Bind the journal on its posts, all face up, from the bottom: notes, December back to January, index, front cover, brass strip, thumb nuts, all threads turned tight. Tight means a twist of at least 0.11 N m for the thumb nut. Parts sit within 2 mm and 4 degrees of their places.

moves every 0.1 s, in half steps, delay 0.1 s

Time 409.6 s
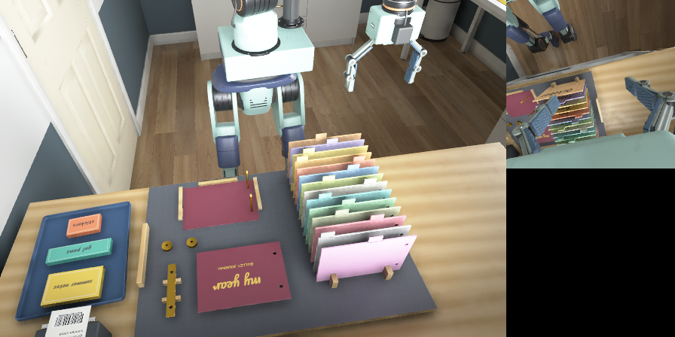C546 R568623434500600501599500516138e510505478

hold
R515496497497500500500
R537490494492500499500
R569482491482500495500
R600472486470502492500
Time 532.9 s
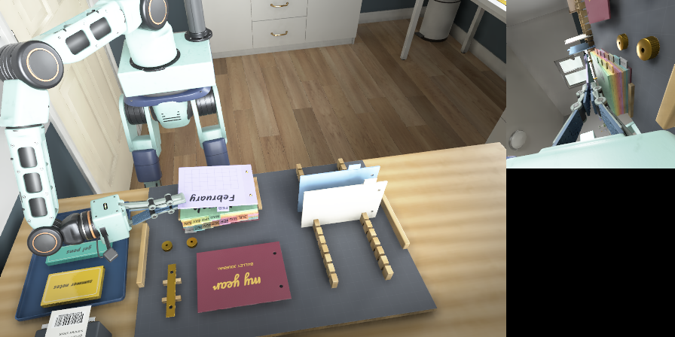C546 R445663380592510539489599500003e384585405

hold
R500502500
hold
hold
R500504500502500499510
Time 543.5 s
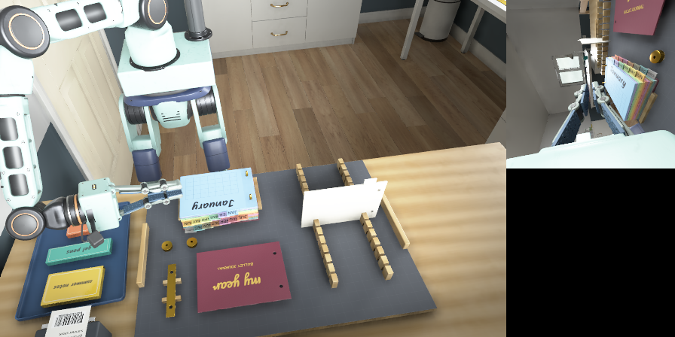C546 R449645376592516536494596473011e383568408

R607464493432496487500
R612492492428496485500e513478505
R611522491428496485500e508508494
R609542492429496486500
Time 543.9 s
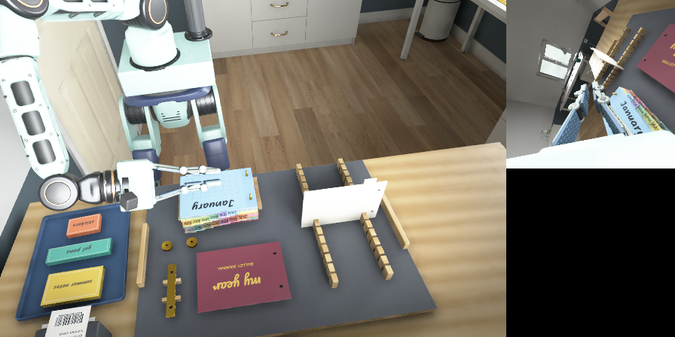C546 R472637374593524529504571429011e388556411

R609554492429496486500
R609558495431498485500
R606556494436498486500
R593546496451500490500
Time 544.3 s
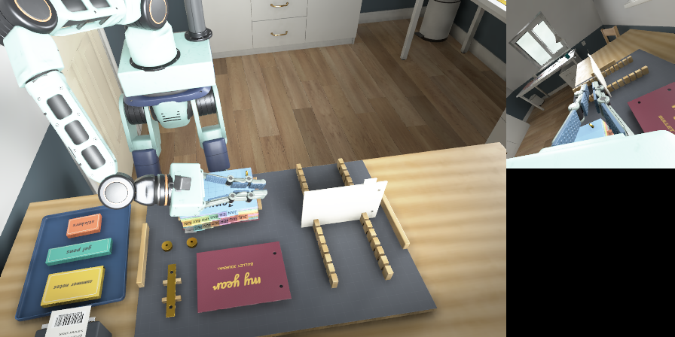C546 R496647373595526519512525404011e391565406

R570534499472502495500
R543518502490502500500
R517508500
R504504499
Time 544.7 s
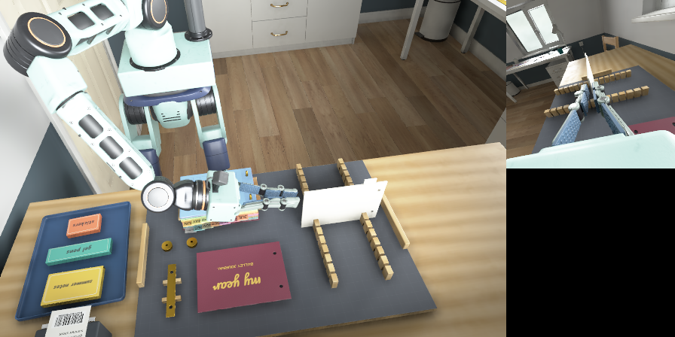C546 R511654373596525513514501401011e395574402

R500502500
hold
R506502501
R520506503497500500500
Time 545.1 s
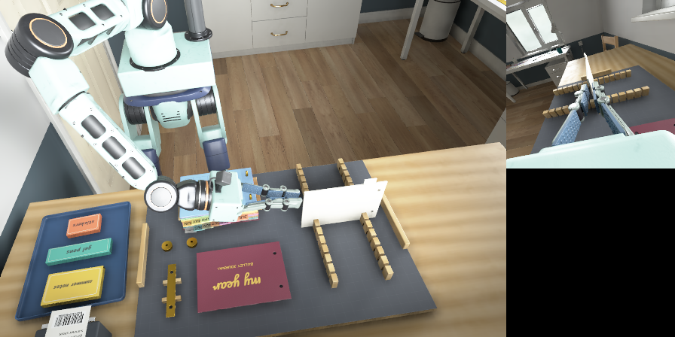C546 R512654373596526513513501401011e395575402

R531508505
R532510507
R525506504
hold
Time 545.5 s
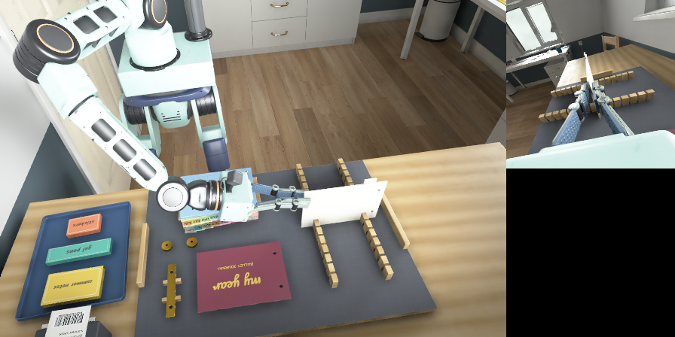C546 R518656374596526513513500401011e398577401

hold
R499500498500500500489
hold
R500502500
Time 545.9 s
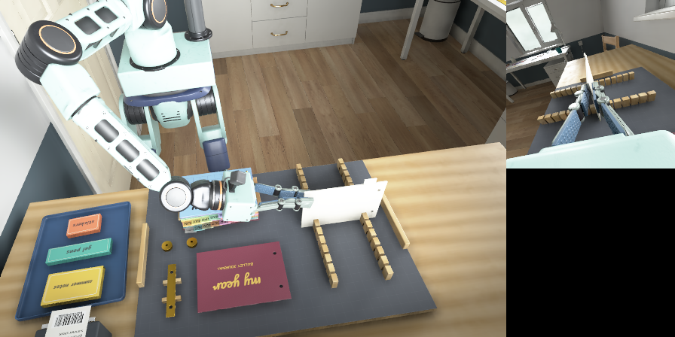C546 R519656374596526513513500401007e399578401

hold
hold
hold
R497474500
R494444499
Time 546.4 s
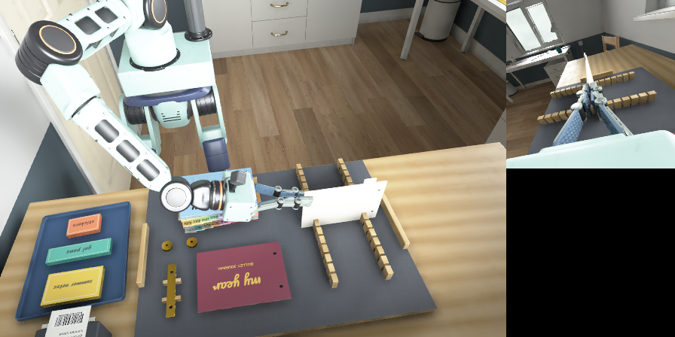C546 R519656374596525513513500401003e399578401

R480412497
R459402494e467422530
R425416491e453428538
R396440488e444446539
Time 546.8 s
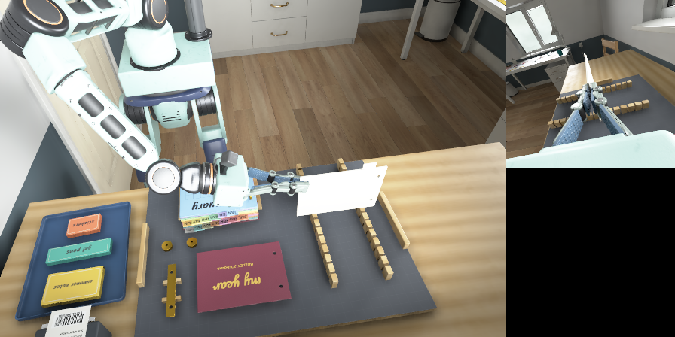C546 R514640373596526512513500401003e395564405

R378464483
R372478482
R375492483
R376500484504500499500
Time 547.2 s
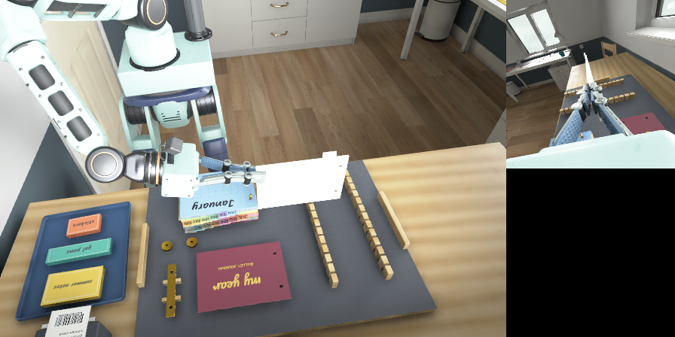C546 R490630370596526512513500401003e383554414

R392510493521500502500
R413518502539502507500
R444526510551502510500
R462528515559502510500
